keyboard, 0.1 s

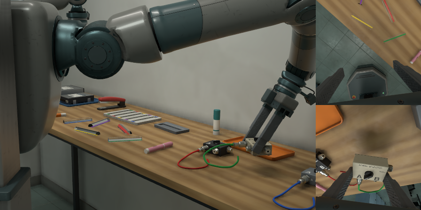R 270 356 1186, -50 87 -5, 10 0 -100, 75. L -262 191 1441, 0 100 0, 100 0 0, 128. Camera 1218, 0 20 98, 100 0 0

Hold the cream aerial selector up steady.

R> a12 r11 w4 i2 q2 j2 x10
